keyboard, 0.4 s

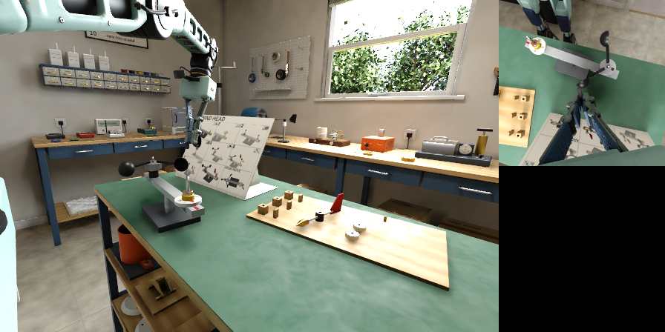R -177 89 744, -11 96 -24, -96 -3 29, 7. Base. Camera 294, 1 23 97, 100 -2 0

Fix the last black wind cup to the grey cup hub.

> a91 f1 w2 q32 x7
